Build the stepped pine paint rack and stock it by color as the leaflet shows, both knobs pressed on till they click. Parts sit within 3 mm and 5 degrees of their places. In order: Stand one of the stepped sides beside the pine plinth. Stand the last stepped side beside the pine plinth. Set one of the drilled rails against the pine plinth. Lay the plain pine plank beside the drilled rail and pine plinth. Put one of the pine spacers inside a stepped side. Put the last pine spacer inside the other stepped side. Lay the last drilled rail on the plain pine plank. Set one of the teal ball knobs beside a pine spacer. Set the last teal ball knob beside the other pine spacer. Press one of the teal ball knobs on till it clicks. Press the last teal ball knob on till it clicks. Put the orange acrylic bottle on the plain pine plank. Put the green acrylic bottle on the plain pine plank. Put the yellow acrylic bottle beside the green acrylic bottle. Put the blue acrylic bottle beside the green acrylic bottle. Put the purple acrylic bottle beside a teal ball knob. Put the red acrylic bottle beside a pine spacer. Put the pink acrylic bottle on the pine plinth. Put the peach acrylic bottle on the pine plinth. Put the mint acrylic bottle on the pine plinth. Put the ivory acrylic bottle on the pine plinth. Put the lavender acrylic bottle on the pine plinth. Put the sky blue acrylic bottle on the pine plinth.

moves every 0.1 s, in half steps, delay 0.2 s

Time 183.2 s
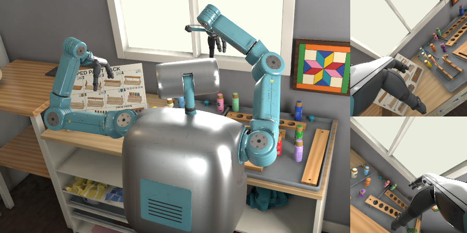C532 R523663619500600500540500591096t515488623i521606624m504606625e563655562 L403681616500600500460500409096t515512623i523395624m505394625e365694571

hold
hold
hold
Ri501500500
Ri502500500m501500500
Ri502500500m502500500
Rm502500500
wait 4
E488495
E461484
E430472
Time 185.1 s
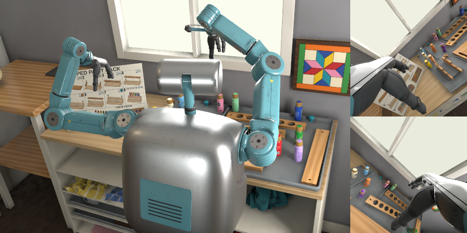C532 R522663619500600500540500591096t515488623i523606624m506606625e563655562 L403681616500600500460500409096t515512623i523394624m506394625e365694571

hold
hold
hold
hold
hold
L507510501500516500500t500496501i501508501m500505500
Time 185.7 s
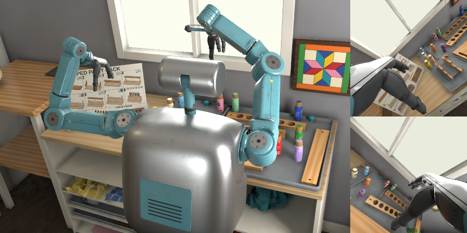C532 R522663619500600500540500591096t515488623i523606624m506606625e563655562 L403681616500600500460500409096t515512623i523394624m506394625e365694571

L515520504500530500500t500490501i501514501m500511500
L526536508500536500500t500488501i500514500m500512500
L535552510500538500500t500487500i500511500m500512500
L546566514500538500500t500488500i500512500m500512500
L551574516499538498500t500488500i500513500m500512500
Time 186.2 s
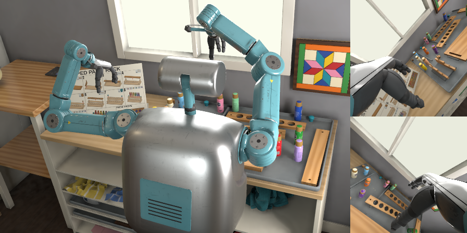C532 R522663619500600500540500591096t515488623i523606624m506606625e563655562 L407687618500600500441500419079t515501624i524410625m506405625e364696570

L557580518499538498500t500487500i500512500m500512500
L562584521502538499500t500489500i500512500m500512500
L562584521502538499500t500490500i500505500m500512500e500498500
L562582521499538498500t500491500i500505500m500505500e502490510
L557578520499538498500t500497500i500503500m500505500e507494521
